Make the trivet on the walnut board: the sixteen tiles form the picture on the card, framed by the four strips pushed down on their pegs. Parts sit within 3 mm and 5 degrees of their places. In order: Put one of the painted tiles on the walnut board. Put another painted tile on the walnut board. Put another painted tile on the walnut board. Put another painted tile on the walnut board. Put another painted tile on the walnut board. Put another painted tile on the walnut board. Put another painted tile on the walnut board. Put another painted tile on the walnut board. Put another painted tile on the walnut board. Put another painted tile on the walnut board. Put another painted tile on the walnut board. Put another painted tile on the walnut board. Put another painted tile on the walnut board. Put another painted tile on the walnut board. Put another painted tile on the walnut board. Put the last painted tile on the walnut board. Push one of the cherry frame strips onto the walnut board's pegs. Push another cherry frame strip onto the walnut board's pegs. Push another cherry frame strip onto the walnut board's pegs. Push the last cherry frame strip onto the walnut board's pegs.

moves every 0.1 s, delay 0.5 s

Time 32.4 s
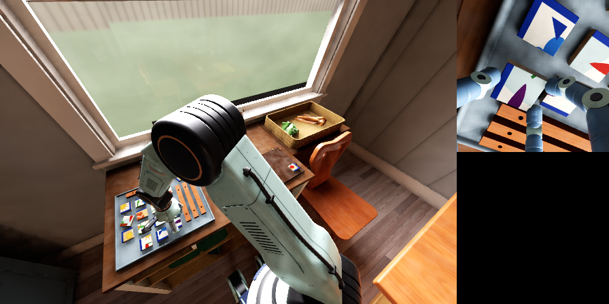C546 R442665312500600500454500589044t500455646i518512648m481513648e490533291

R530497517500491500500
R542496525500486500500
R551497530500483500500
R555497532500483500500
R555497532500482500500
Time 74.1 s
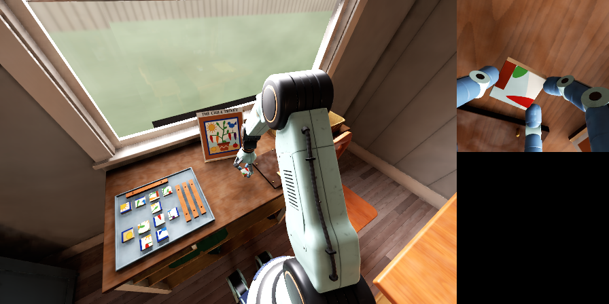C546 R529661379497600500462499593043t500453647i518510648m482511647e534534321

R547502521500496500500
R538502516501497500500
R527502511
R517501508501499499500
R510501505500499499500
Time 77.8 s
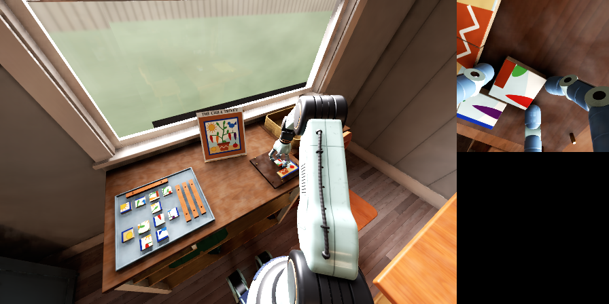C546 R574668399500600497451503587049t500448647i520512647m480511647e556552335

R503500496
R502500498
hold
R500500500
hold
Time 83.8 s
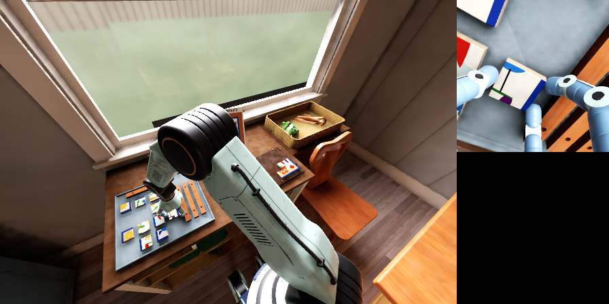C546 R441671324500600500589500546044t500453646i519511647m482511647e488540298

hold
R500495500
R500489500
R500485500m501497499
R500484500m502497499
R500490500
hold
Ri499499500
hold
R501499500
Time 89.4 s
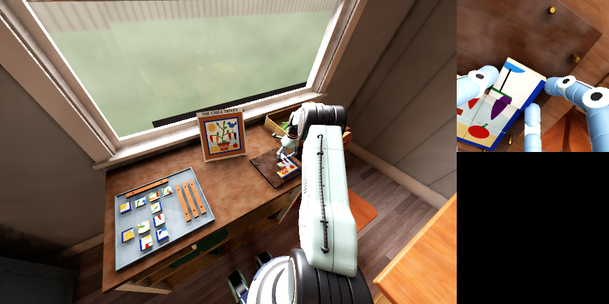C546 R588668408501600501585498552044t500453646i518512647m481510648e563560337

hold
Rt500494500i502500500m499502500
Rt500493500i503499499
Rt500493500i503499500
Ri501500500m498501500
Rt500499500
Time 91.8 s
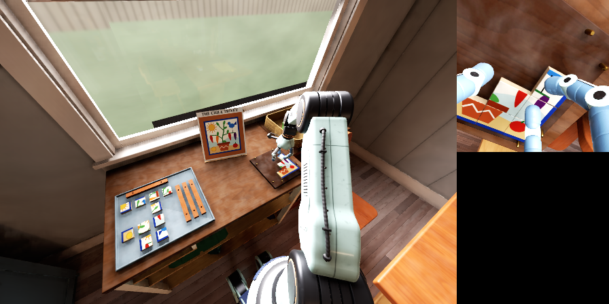C546 R575661399502600501585498552049t500447646i520511646m480511647e555546331

R446500463
R447500463499501501500
R445501462
R445501461
R446501462499501500500
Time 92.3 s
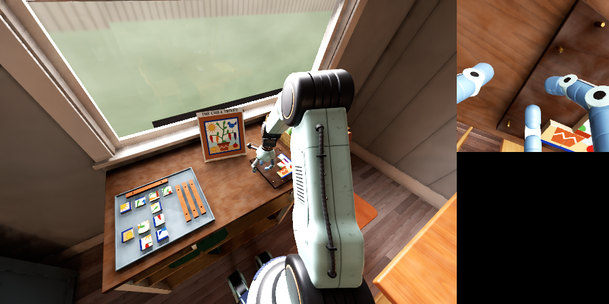C546 R541660376501600501586498550049t500447646i520511646m480511647e537530318

R445501462
R445502463499501501500
R446502463
R446502462500501501500
R446502463
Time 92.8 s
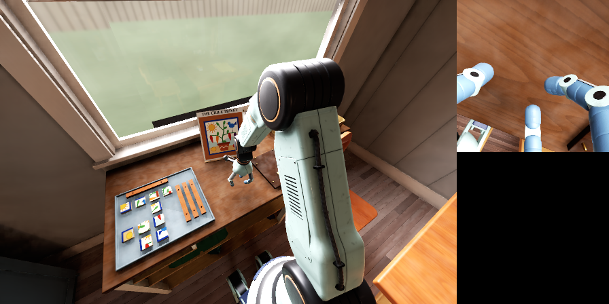C546 R514661357501600501587499550049t500447646i520511646m480511647e526525310

R444503462
R444503462499501501500
R445503462
R445504463499501501500
R447505464
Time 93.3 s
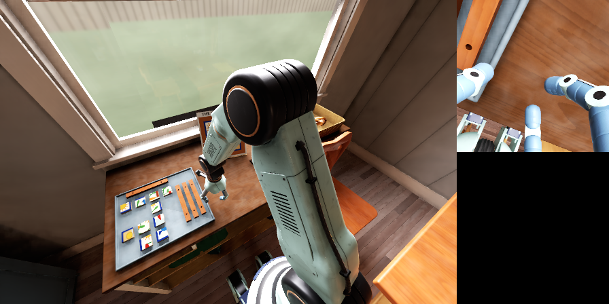C546 R484662336501600501588498548049t500447646i520511646m480511647e512524301

R454504469
R464503475
R474502482
R484502489500501501500
R490502494
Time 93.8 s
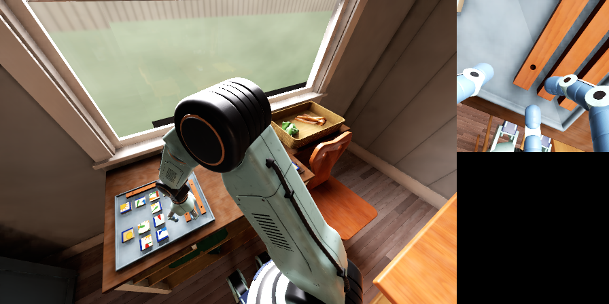C546 R454663316501600501588499547049t500447646i520511646m480511647e497528293

R494501497
hold
R500500500
hold
hold
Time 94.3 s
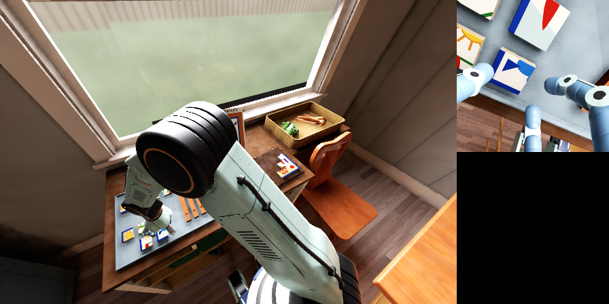C546 R436665303501600500589499546049t500447646i520511646m480511647e487533287

R500506500499500500500
R500512500
R500513500
R501510500
R501507500
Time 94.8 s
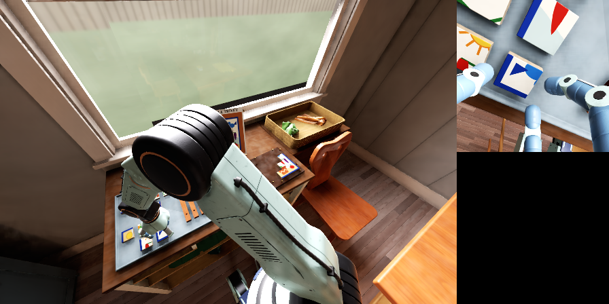C546 R434665302500600500589499546049t500447646i520511646m480511647e486534287

R500505500
hold
hold
hold
Rt500506500
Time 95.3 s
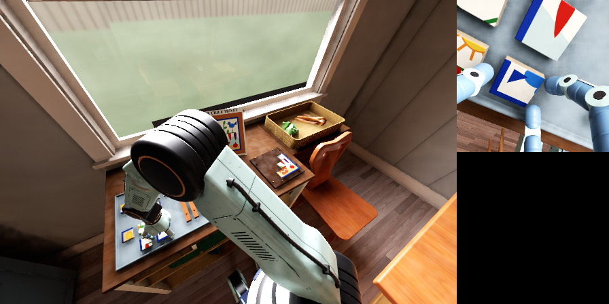C546 R435670302500600499589500546049t500447646i520511646m480511647e484537288

hold
Rt500506500
Rt500506500
Rt500506499
Ri501500501
Ri500499501
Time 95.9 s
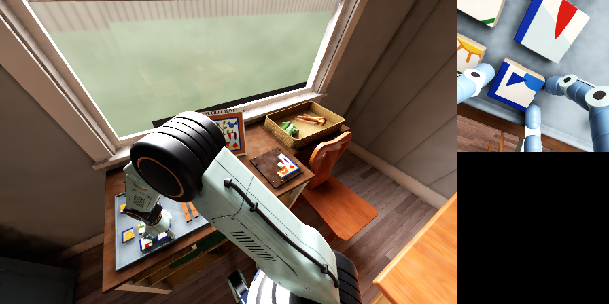C546 R435671302500600500589500546046t500451646i520511646m480511647e483538288

Rt500504500
Ri500498500m499497500
hold
hold
R500495500
R500489500
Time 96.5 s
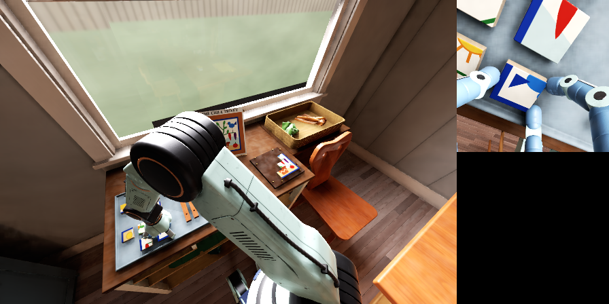C546 R435671302500600500589500546045t500454646i520512647m480512647e483538288

R500484500m501499500
R500484500m502499499
R500490500
Rm502497499
hold
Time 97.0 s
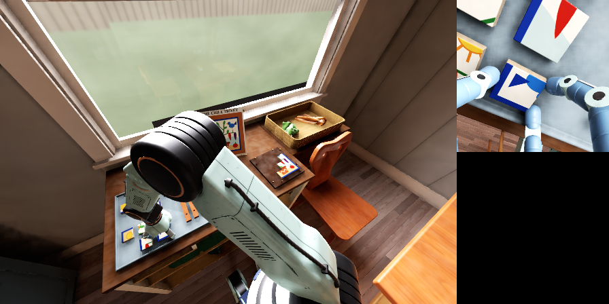C546 R435670302500600500589500546045t500454647i519512647m480512647e484536288

Rm500496499
R501500501500499500500
R504499504500497500500
R509498508500494500500
R518498515500488500500
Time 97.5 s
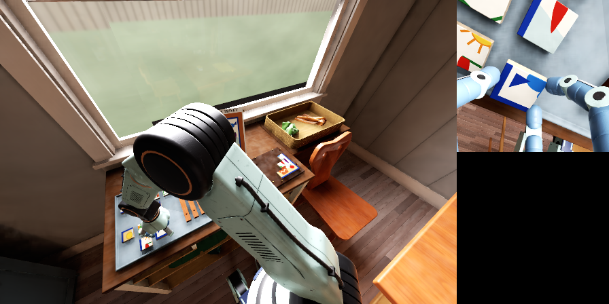C546 R435664302500600500589500546045t500454647i520512647m481512647e487533287

R528497522500482500500
R538496530500475501500
R546497537500469500500
R549497539500468500500
R549497540500468500500
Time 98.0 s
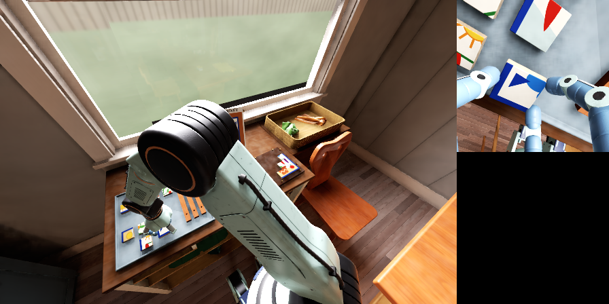C546 R438664305500600500585500552045t500454647i520512647m480512646e488533288

R550497540500467500500
R549498539500467500500
R549498540500467500500
R550498541500466499500
R549498541500467499500
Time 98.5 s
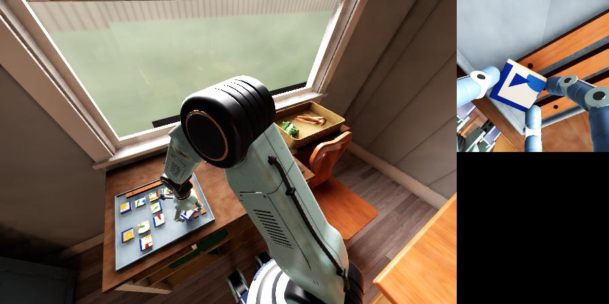C546 R461662323499600499548501588045t500454647i520512647m480512646e500528295

R549499541500467500500
R549499540501467500500
R549499540501467500500
R549500540500466500500
R549501540500467500500
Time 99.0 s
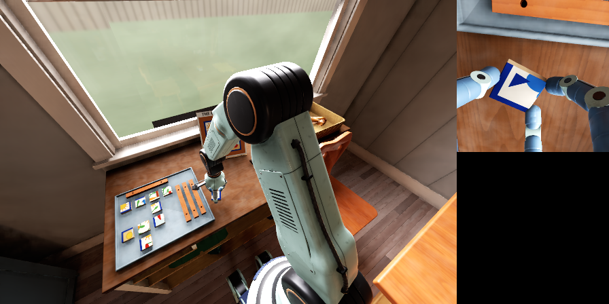C546 R488661345499600498488502599045t500454647i520512647m480512646e514526304

R549501540501467500500
R549500541501467500500
R549501541500467500500
R548502540500467500500
R549502540501467500500
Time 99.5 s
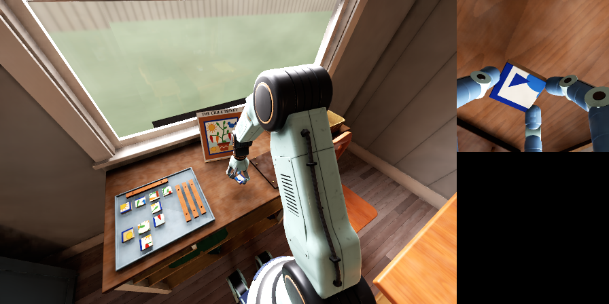C546 R515661366499600497432501573045t500454647i520512647m480512646e526529314

R548502540501468500500
R549502541501467501500
R547502539501468501500
R540503533501473500500
R531503525501479500500
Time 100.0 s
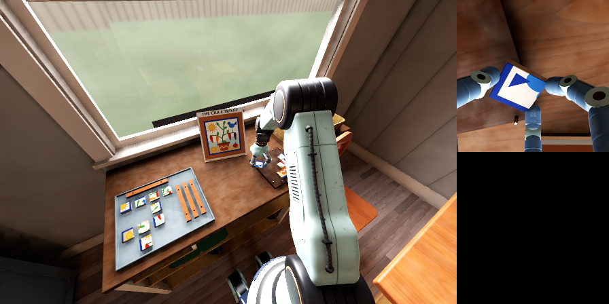C546 R543661388499600497402500519045t500454647i520512647m480512646e539538325

R523502519501484500500
R515501513501489500500
R508501507500494500500
R503501503
R501501501
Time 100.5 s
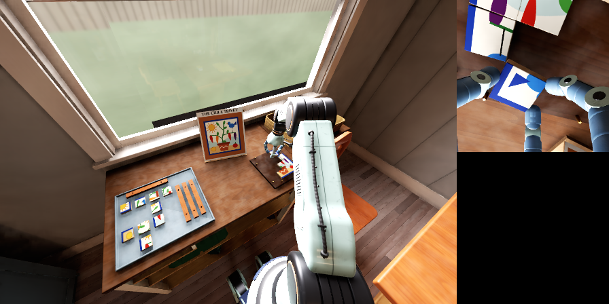C546 R568663408499600496407498463045t500454647i520512647m480512646e553554336

R500500501501500499500
hold
hold
R501504499500499500500
R501509499499498500500
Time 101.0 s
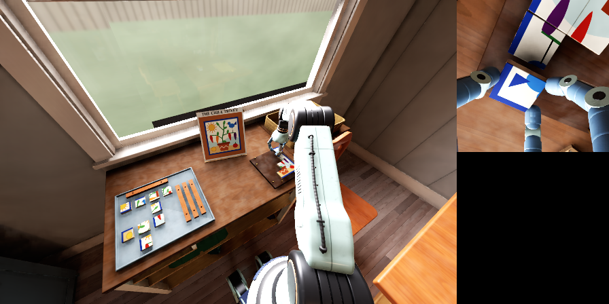C546 R574663413499600496413497450045t500454647i520512647m480512646e557561339

R500511499
R500510500
R501508499
R501505498
hold
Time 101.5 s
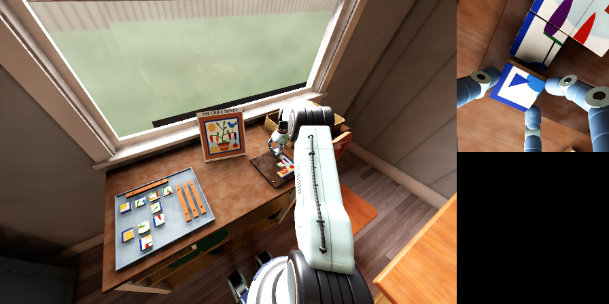C546 R574665413500600497414498449045t500454647i520512647m480512646e557561339

R500501500
hold
hold
Rt500493500i500499499m500500501
Ri501499499
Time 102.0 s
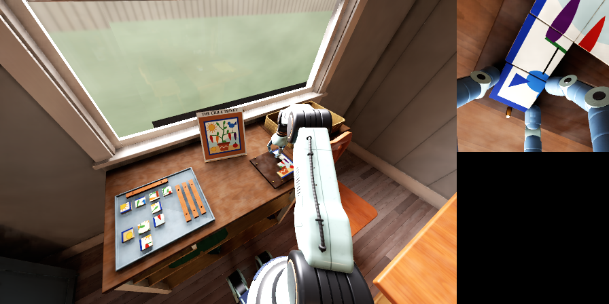C546 R574669412500600496414498449045t500454647i520512647m480512646e557564340

Rt500493500i501498499m500499500
Rt500494500i501499500m500499500
Rt500498500i500500501
hold
Rt500502500
Rm499500500
hold
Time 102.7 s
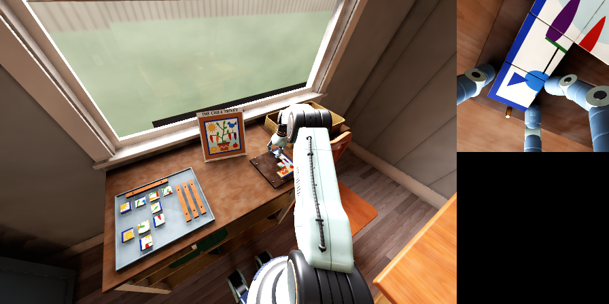C546 R574669412500600496414498449049t500447647i520511646m480511647e557564340

hold
R500488499
R499477499
R494481497
R488493495
R478498491
R467498487t500501500m501500500
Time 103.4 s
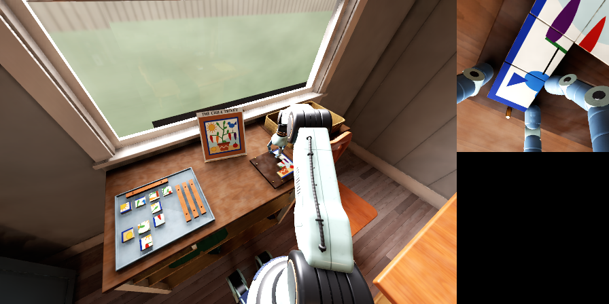C546 R574669412500600496414498449050t500447647i520511647m480511647e557564340

R453498480
R444498476501501500500
R441498475
R440498475
R441499476
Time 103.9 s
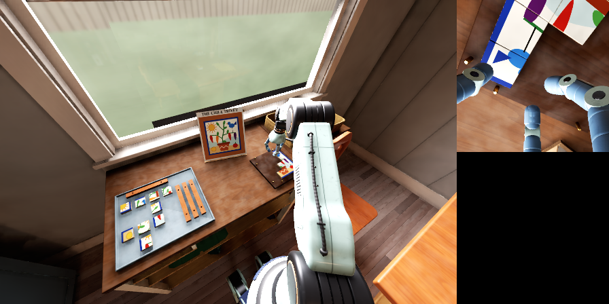C546 R567662409500600496414498449050t500447647i520511647m480511647e554557337

R440499476500501501500
R439499475
R440500475500501500500
R440500475
R440500475
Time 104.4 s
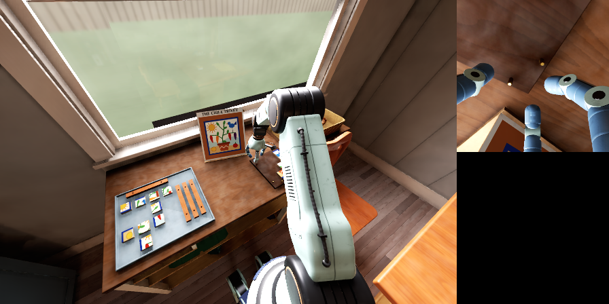C546 R536661396500600498414499450049t500448647i520511647m481511647e538545330

R440501474
R439501474500501501500
R439502475
R439502475
R439503475500501500500
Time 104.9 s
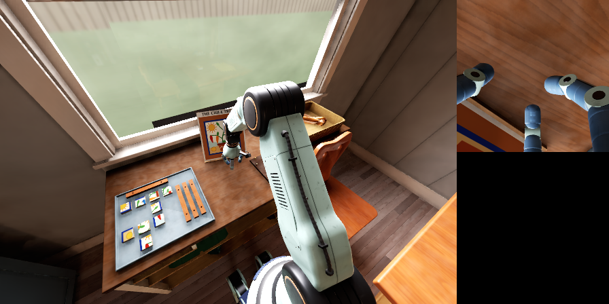C546 R499661382501600498413500451049t500448647i520511647m481511647e520539322

R440502475
R440503475
R441503475500501501500
R440504475
R442504476
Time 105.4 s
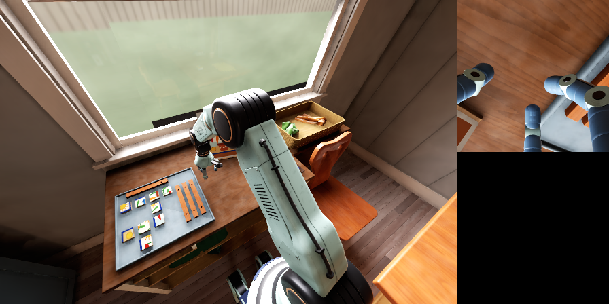C546 R469662369500600499412500452049t500448647i520511647m481511647e507541317

R449504479501500501500
R461503484
R473502489
R482502492
R489502496
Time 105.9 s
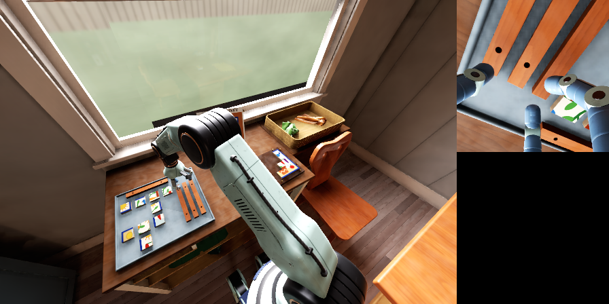C546 R435663356501600499412500453049t500448647i520511647m481511647e490549311

R495501498500501500500
hold
hold
hold
R500507501
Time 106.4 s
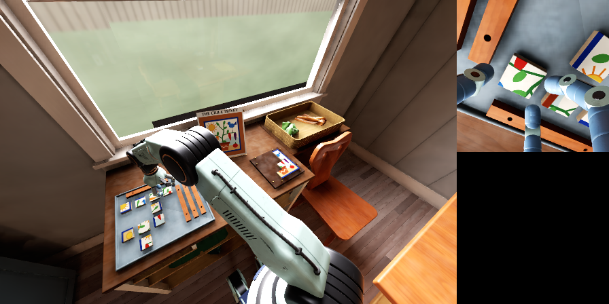C546 R418665349500600500412500453049t500448647i520511647m481511647e480558306

R500513501
R500513501
R500510500
R500507500
R500505500
hold
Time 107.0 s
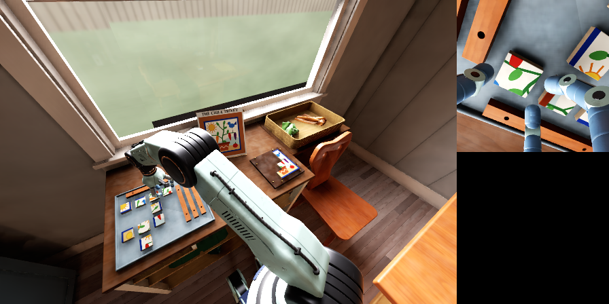C546 R417667349500600500411500454049t500448647i520511647m481511647e479560307

hold
Rt500507500i501501500m502499501
Ri498500500m502499500
Rt500507499m502499500
Rt500507499m502499500
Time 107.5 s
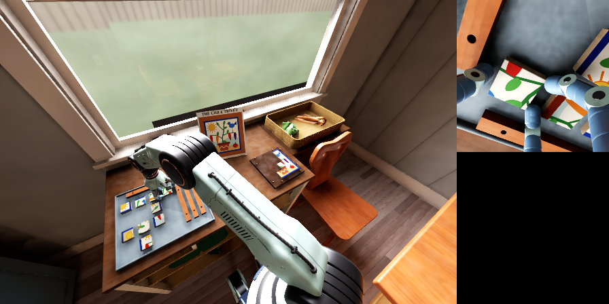C546 R417671349500600500411500454049t500448647i520511647m481511647e478562307

Rt500507499
hold
Ri499498500m501499500
hold
hold
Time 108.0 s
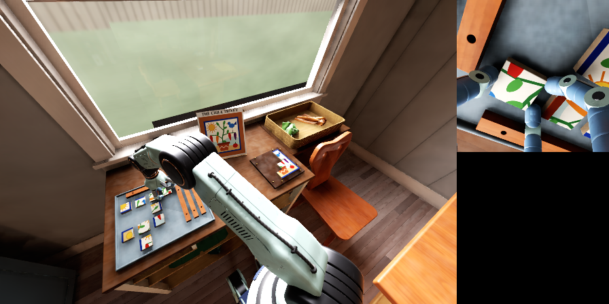C546 R417671349500600500411500454044t500453646i519512647m482511647e478562307

R500495500
R500489500
R500485500
R500485500
R500490500
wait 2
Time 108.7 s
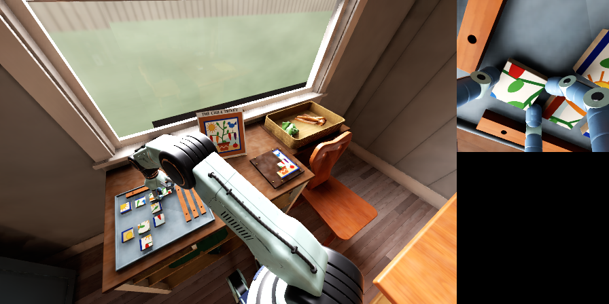C546 R417670349500600500411500454044t500455646i519512648m482512648e478561307

hold
R505499502
R512498504
R523496508
R535496511
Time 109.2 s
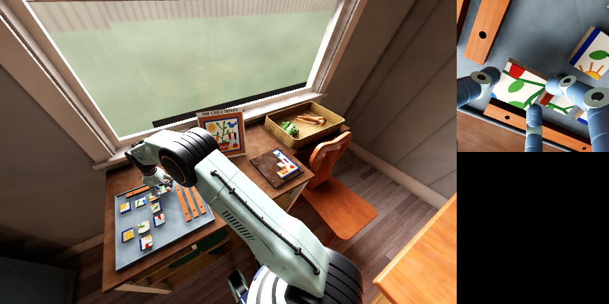C546 R417665349500600500411500454044t500455646i519512648m482512648e479558306

R548496515500499500500
R558496519
R561496520499499500500
R561496520
R562497520
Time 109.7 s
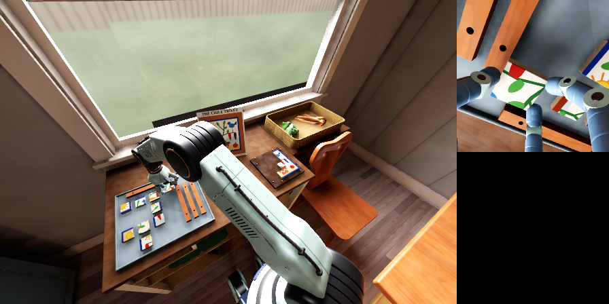C546 R425664351500600500411500454044t500455646i519513648m482513648e482555307

R562497520500500500500
R563498520500499500500
R562498520
R562499520
R561499520
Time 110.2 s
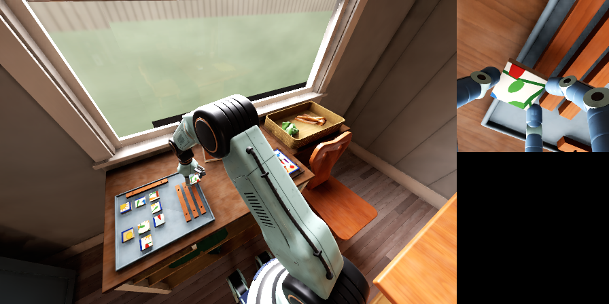C546 R460662362499600499412499453044t500455646i519513648m482513648e502540313

R563500521500499500500
R562500520
R561500520
R561501520
R561501520
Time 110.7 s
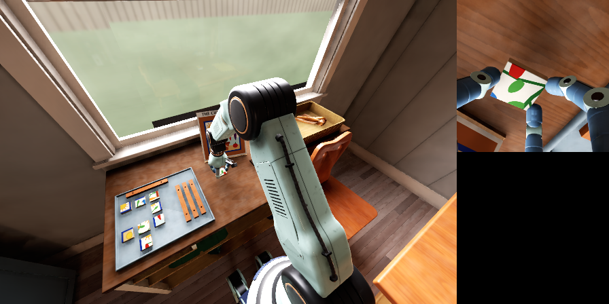C546 R491661372498600499412498452044t500455646i519513648m482513648e515536316

R561501520500499500500
R561502520
R561503520
R551502517
R541502513
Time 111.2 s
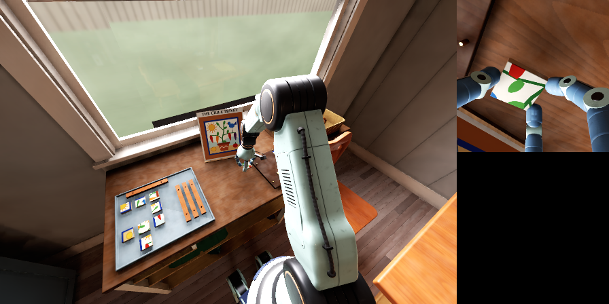C546 R526661383498600499413497451044t500455646i519513648m482513648e531536322

R528502509
R519502506
R510501503
R505500502
hold
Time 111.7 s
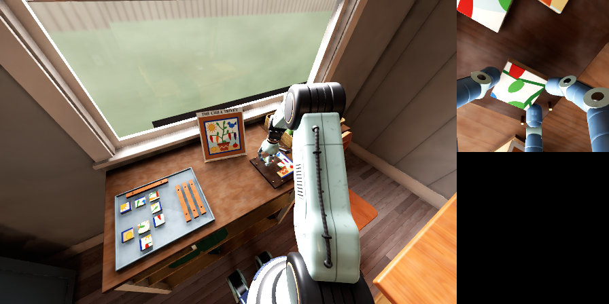C546 R557662393497600498413497450044t500455646i519513648m482513648e547541328

R500500500500499500500
R500500500
hold
R500501500
R499505500
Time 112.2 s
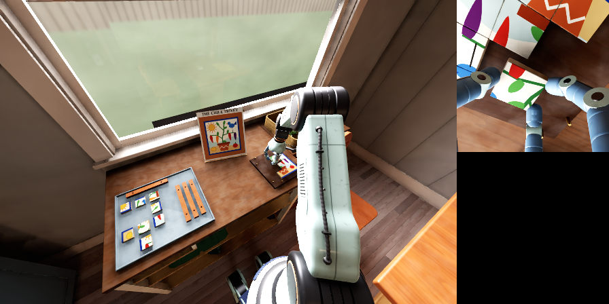C546 R565663395498600499413497450044t500455646i519513648m482513648e552544330

R499509500
R500510500
R500510500
R500507500
R500505500
hold
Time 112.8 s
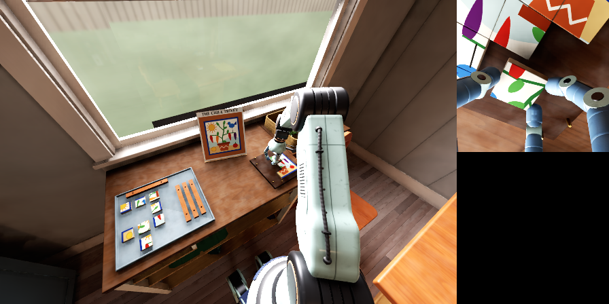C546 R565664395498600499414497450044t500455646i519513648m482513648e552545331

R501501499
hold
R500500500
hold
hold
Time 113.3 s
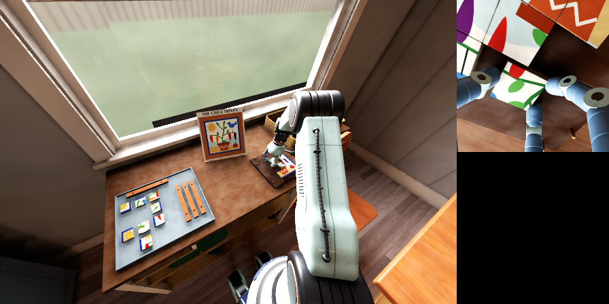C546 R565668395498600498414497450044t500455646i519513648m482513648e552547332

Rt500493501i503499500m497499500
Rm497498500
Rt500493500i503498499
Rt500496499i501500499m498500499
R500500500500500501500i499500499m500501499
Rt500500499i498500499
Rt500501500m501500499
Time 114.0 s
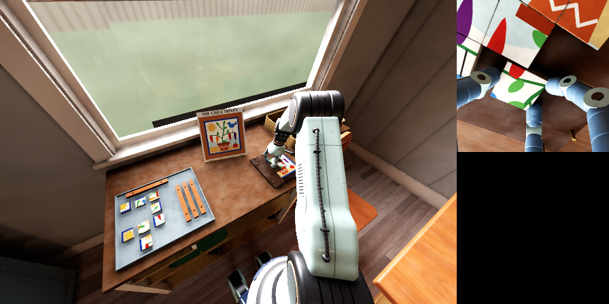C546 R565669395498600499414497450045t500454647i519512648m481512648e552548332

hold
Rm501500500
hold
hold
R500500499504501492500
